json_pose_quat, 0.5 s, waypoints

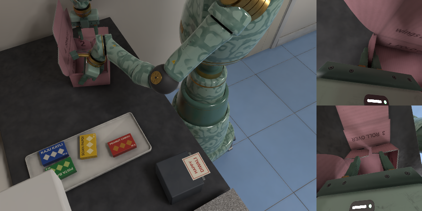R 529 -123 78, 1 1 -100, -100 -5 -1, 56. L 555 95 36, 57 2 -82, 3 -100 0, 9. Base. Camera 319 861 880, -6 -59 -81, -100 9 0
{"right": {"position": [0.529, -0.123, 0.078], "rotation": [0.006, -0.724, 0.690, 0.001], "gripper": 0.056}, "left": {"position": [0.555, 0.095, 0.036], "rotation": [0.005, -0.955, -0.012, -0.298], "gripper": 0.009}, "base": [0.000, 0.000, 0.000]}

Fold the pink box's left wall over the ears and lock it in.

{"right": {"position": [0.528, -0.124, 0.092], "rotation": [0.004, -0.724, 0.690, 0.004]}, "left": {"position": [0.555, 0.096, 0.029], "rotation": [0.000, -0.952, -0.016, -0.306], "gripper": 0.037}}
